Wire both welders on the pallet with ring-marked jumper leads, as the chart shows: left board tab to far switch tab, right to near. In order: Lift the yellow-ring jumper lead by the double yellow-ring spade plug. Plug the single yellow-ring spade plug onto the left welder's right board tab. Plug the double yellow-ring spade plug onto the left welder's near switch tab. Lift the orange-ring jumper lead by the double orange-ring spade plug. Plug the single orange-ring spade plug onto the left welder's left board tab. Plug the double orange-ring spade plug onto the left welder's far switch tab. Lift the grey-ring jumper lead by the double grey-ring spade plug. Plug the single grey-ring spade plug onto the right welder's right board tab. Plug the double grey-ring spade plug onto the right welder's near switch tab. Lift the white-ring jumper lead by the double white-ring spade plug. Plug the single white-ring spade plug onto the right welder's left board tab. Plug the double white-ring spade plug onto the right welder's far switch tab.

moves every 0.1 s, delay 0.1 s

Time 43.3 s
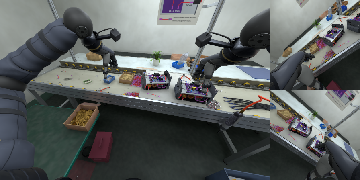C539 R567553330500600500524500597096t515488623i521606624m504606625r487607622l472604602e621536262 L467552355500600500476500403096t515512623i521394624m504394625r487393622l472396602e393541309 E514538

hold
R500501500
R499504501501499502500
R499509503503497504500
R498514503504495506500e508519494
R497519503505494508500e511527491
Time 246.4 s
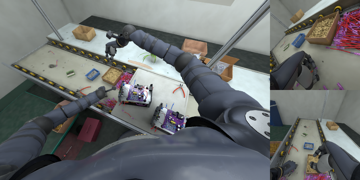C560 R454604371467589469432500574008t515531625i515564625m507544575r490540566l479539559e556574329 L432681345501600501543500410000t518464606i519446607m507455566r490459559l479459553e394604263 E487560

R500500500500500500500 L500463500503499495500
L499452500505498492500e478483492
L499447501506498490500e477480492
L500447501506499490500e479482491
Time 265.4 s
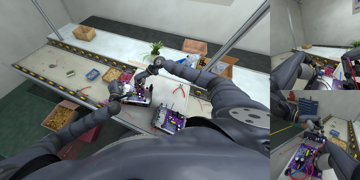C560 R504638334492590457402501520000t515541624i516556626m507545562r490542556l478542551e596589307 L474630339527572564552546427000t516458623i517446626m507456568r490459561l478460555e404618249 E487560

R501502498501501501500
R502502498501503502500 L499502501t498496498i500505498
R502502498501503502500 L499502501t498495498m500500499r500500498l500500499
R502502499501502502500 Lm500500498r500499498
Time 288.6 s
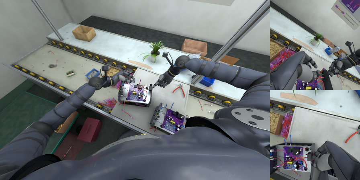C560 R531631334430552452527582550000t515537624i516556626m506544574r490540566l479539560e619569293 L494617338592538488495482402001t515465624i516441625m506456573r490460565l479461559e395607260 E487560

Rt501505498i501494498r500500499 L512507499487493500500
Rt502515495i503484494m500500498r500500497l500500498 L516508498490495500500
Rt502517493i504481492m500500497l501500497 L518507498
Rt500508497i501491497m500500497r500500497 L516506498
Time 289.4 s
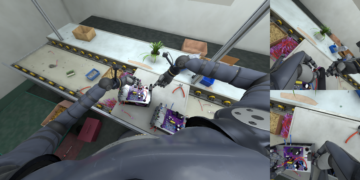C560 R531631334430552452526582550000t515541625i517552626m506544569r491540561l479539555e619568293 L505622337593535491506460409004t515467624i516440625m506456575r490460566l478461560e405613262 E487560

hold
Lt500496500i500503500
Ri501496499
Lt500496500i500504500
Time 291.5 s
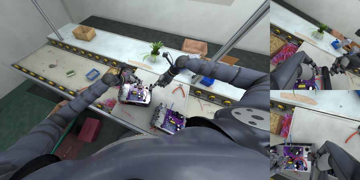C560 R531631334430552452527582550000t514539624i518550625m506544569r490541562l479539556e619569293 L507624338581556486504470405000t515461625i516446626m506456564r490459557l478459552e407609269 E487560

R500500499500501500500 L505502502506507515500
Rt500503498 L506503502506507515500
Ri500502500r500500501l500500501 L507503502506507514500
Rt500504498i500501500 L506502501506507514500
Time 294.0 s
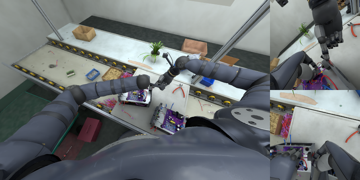C560 R531631334429552452527582550000t514538624i518549625m506544568r490541561l479540555e619569293 L515637338493600504472502404000t515461624i516446626m506455563r490458556l478458551e431590296 E487560

hold
hold
Rt500503498
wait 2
L500500499500499501500
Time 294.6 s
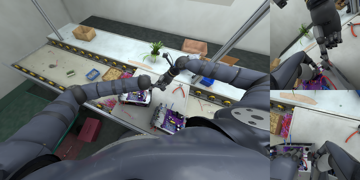C560 R531631334429552452527582550000t514538623i518549625m506544568r490541561l479540555e619569293 L515637338493600504472502404000t515460624i516446626m506455563r490458556l478458551e432590296 E487560

L501500498
L502500498501498500500
L502500498501497500500
hold
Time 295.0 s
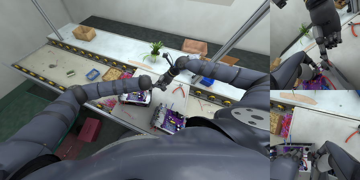C560 R531631334429552452527582550000t514538623i518549625m506544568r490541561l479540555e619569293 L516637337492600505474503404000t515460624i516446626m506455563r490458556l478458551e433591296 E487560

hold
hold
L500500499502499498500
L499500499504499497500
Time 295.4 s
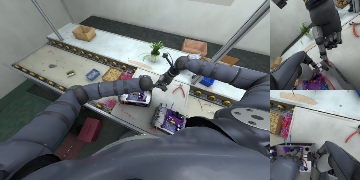C560 R531631334429552452527582550000t514538623i518549625m506544568r490541561l479540555e619569293 L516637337492600505475503403000t514460624i516446626m506455563r490458556l478458551e433591296 E487560

L499500499504499498500
hold
L500500499500500500500
Rt500504499i500502500
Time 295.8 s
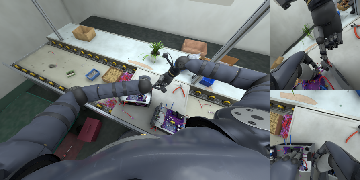C560 R531631334429552452527582550000t514538623i518549625m506544568r490541561l479540555e619569293 L516637337494599510477508403000t514460624i516446626m506455563r490458556l478458551e432592295 E487560

Ri500502500 L500500500
Ri500502500
Rt501504499i500502500 L501500501
Ri500502500
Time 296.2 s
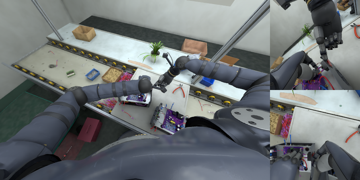C560 R531631334429552452527582550000t514538623i518549625m506544568r490541561l479540555e619569293 L516637337494599509477508403000t514460624i516446626m506455563r490458556l478458551e432592295 E487560

Ri500502500 L500500500
Ri500502500
Ri500502500
Ri500502500
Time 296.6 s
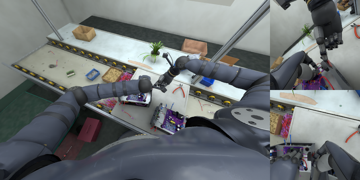C560 R531631334429552452527582550000t514538623i518549625m506544568r490541561l479540555e619569293 L516637337494599509476508403000t514460624i516446626m506455563r490458556l478458551e432592295 E487560

Ri500502500 L499500499500497500500
Ri500502500 L499500499500495500500
Ri500502500 L499500499500496500500
Ri500502500
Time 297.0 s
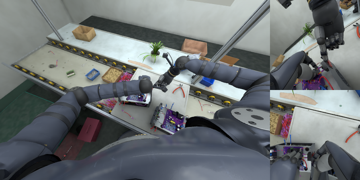C560 R531631334429552452527582550000t514538623i518549625m506544568r490541561l479540555e619569293 L516637337494599509481508402000t514460624i516446626m506455563r490458556l478458551e433592295 E487560

Ri500502500
Ri500502500
Ri500502500 L500500500
Ri500502500
Ri500502500 L500500501
Ri500502500
Ri500502500 L500500500
Ri500502500
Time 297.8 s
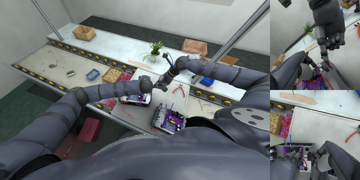C560 R531631334429552452527582550000t514538623i518549625m506544568r490541561l479540555e619569293 L516637337494599509482508402000t514460624i516446626m506455563r490458556l478458551e434592295 E487560

Ri500502500
Ri500502500
Ri500502500 L500500499
Ri500502500 L501500499
Ri500502500
Ri500502500
Ri500502500 L501500499
Ri500502500
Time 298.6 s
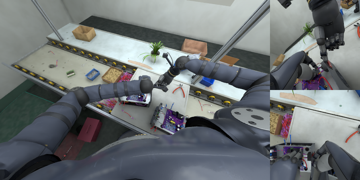C560 R531631334429552452527582550000t514538623i518549625m506544568r490541561l479540555e619569293 L516637337494599509482508402000t514460624i516446626m506455563r490458556l478458551e434593295 E487560

Ri500502500
Ri500502500
Ri500502500
Ri500502500
Ri500502500
Ri500502500 L501500499500498500500
Ri500502500 L501500499500496500500
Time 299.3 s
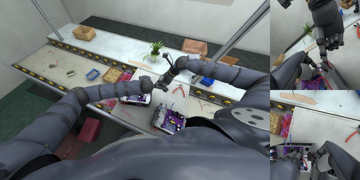C560 R531631334429552452527582550000t514538623i518549625m506544568r490541561l479540555e619569293 L516637337494599509482508402000t514460624i516446626m506455563r490458556l478458551e434593295 E487560

Ri500502500 L501500499500497500500
Ri500502500 L502500499500498500500
Ri500502500
R499500500 L502500499
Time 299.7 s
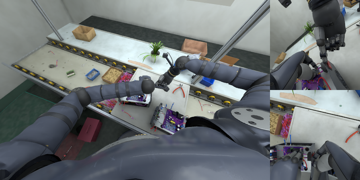C560 R531631334429552452527582550000t514538623i518549625m506544568r490541561l479540555e619569293 L517637337493599509486508401000t513460624i516446626m506455563r490458556l478458551e436593294 E487560

L503500499
hold
L503500498
hold
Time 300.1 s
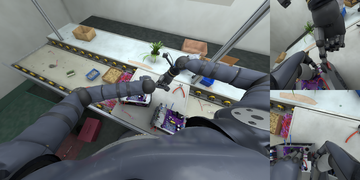C560 R531632334429552452527582550000t514538623i518549625m506544568r490541561l479540555e619569293 L517637337493599509487508401000t512460624i516446626m506455563r490458556l478458551e437593294 E487560

Rt500503499 L502500499500500500500
hold
R498500500
Lt504486495i503515494
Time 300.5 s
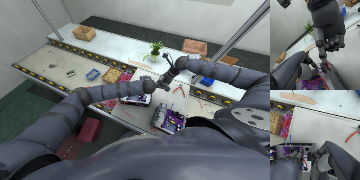C560 R531632334429552452527582550000t514538623i518549625m506544568r490541561l479540555e619569293 L517637337493599509487508401000t512460624i516445626m506455563r490458556l478458551e437593294 E487560

Ri500503500 Lt504485495i503516494
Ri500503500 L502500499
Ri500503500 L503500499e502497502
Ri500503500 L504500500
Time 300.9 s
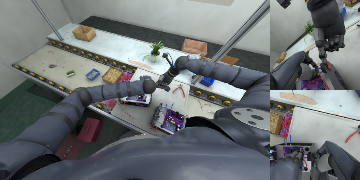C560 R531632334429552452527582550000t514538623i518549625m506544568r490541561l479540555e619569293 L517637337493599509487508401000t512459624i517445626m506455563r490458556l478458551e437593294 E487560

Lm500499500
L502500500
R498500500i500502500
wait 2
L503500500
hold
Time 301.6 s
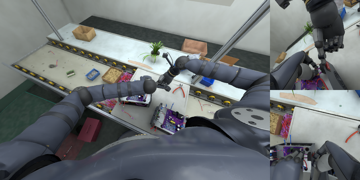C560 R531632334429552452527582550000t514538623i518549625m506544568r490541561l479540555e619569293 L518637337493599509487508401000t511460624i517446626m506455563r490458556l478458551e438592295 E487560

L503500500
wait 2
L501500500t505486495i502514494m500501501
L500499501t505493498i501507497m500501505r500501502l500500502
L500498502499505500500t504502500i499499499m500502508r500502505l501503505
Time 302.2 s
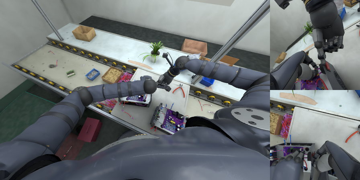C560 R531631334429552452527582550000t514538623i518549625m506544568r490541561l479540555e619569293 L518637337493599509487508401000t511460624i517446626m506455563r490458556l478458551e438593295 E487560

L500496502498509501500t504504500i499496500m500501510r500502509l501503507
L499495502497512501500t504504500i499495500
L497495501497514501500m500500502l500500504
R499499499 L497496501497513501500i500499500m500500501r500500502
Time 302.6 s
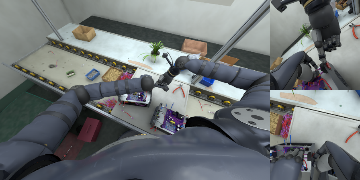C560 R531632334429552452527582550000t514538623i518549625m506544568r490541561l479540555e619569293 L518636337492600506473504404000t515464624i516442625m506457574r490460565l479461558e435591296 E487560

L497498500497510501500t501501500
Ri500502500 L497500500498506501500
Rt500504499i500502500
Ri500502500
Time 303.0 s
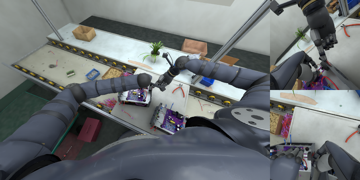C560 R531631334429552452527582550000t514538623i518549625m506544568r490541561l479540555e619569293 L517635338491600504460500408001t516465624i516442625m506457574r490460566l478461560e432588297 E487560

Ri500502500 Lt499499500
Ri500502500
Ri500502500 L498500500
Ri500502500 L496501500
Ri500502500 L496502501
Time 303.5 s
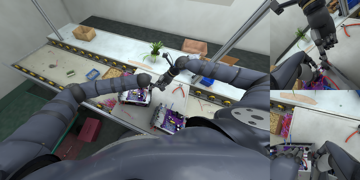C560 R531631334429552452527582550000t514538623i518549625m506544568r490541561l479540555e619569293 L516635338491600504461500408000t516464624i516442625m506457574r490460566l478461560e431588297 E487560

Ri500502500 L496503501t499500500
Ri500502500 L497503500
Ri500502500 L498503500
Ri500502500 Lt498501500
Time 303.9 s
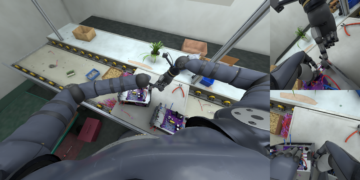C560 R531631334429552452527582550000t514538623i518549625m506544568r490541561l479540555e619569293 L515636338491600504461500408000t516464624i516442625m506457574r490460566l478461560e430589296 E487560

Ri500502500 Lt498501500
Ri500502500
Ri500502500 Lt498502500
Ri500502500 Lt499502500i500504500
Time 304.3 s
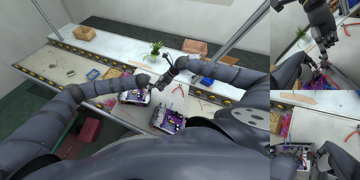C560 R531631334429552452527582550000t514538623i519549625m506544568r490541561l479540555e619569293 L515636338491600504461500408000t515463624i516442625m506457574r490460566l478461560e430589296 E487560

R499500501i500502500 L499503500500499500500t500501500i500505500
R498501502i500502500 L498504500500497500500t500502501i501505500
R498501502i500502500 L498504500500496500500i501505500
R498500502i500502500 L498503499500497500500i501505499e501500501
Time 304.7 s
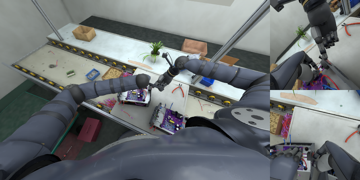C560 R530632334429552452527582550000t514538623i519549625m506544568r490541561l479540555e619569293 L515636338492600504462500407000t515463624i516446626m506457574r490460566l478461560e430589296 E487560

Ri500502500 Lt500497499i501505498e500499501
Ri500502500 Lt501489496i502512495m500500497r500500498l501500498
Ri500502500 Lt501482494i503519492r500500497
Ri500502500 Lt501482493i503520491m500500497r500500497l501500497
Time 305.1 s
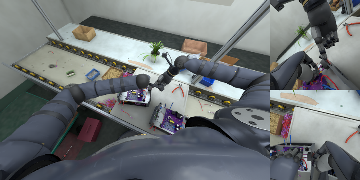C560 R530631334429552452527582550000t514538623i519549625m506544568r490541561l479540555e619569294 L515636338492600503465500406000t516462623i517448625m506457573r490460565l479461559e430589296 E487560

Ri500502500 Lm500500497r500500497
Ri500502500 Li503520491m500500497r500500497l500500497
Ri500502500 Lt501482493m500500497r500500497
R500500500i500502500 Lm500500497r500500497l500500498
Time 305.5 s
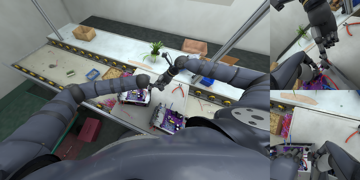C560 R530631334429552452527582550000t514538623i519549625m506544568r490541561l479540555e619569294 L515636338492600503465500406000t516462624i517449625m506457569r490460562l479461556e430589296 E487560

Ri500502500 Lt502478491i504523489m500500497r500499497l500499498
Ri500502500 L501503499t503474489i505527486m500500497l500499498
R499500500i500502500 L502503499t503474488m500500497r500499498l500499498
R498500500i500502500 L503503499t503473488i505527486m500499498l500499498
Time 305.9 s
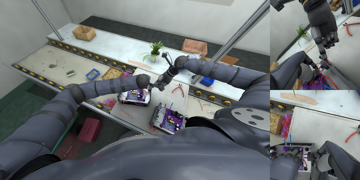C560 R530631334429552452527582550000t514538623i519549625m506544568r490541561l479540555e619569294 L515636338491600504465500406000t515462624i517450625m506457565r490459558l479460553e430589296 E487560

Ri500502500 L504503499r500499498
Ri500502500 L504503499500500500500m500499499l500499499
Ri500502500 Lt503471487i505528485r499499499
Ri500502500 L503502498r499498499
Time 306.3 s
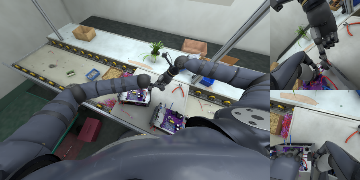C560 R530631334429552452527582550000t514538623i519549625m506544568r490541561l479540555e619569294 L515637338491600504465500406000t515462624i517451625m506456563r490459556l478459551e431589297 E487560

R497500501i500502500
Lt504473488i505527485
Ri500503500
Ri500503500 L503502498
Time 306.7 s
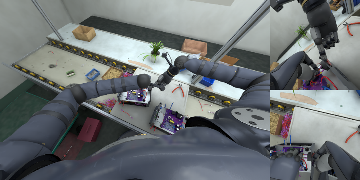C560 R530631334429552452527582550000t514538623i518549625m506544568r490541561l479540555e618569294 L516636338491600504465501406000t513458623i518453624m506455563r490457556l478458551e431589297 E487560

L503502499
R496500500i500503500
Rt501503499 L503502498
Lt507474488
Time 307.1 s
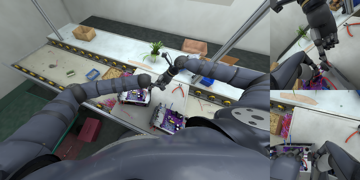C560 R530631335429552453527582550000t514538623i518549625m506544568r490541561l479540555e618569294 L516636339491600504466500406000t511458623i518453624m506455563r490457556l478458551e432589297 E487560

hold
L502502498
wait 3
R498500500 L501502499
L500501499t507481492i503519490m500500502r500501502l500501501
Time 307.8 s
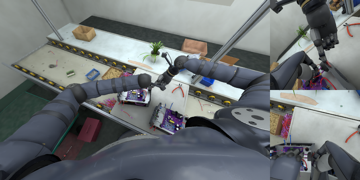C560 R530631335429552453527582550000t514538623i518549625m506544568r490541561l479540555e618569294 L516636339491600504466500406000t510458623i518453624m506455563r490457556l478458551e432589297 E487560

L498501499t506495498i500502498m500501507r500502506l501501503
L497502499t505505501i498491501m500501507r500501506l501503506
L497504500t504507502i498490501m500500506r500501508l501502507
L497505500t503507502i498491501m500500506r500501505
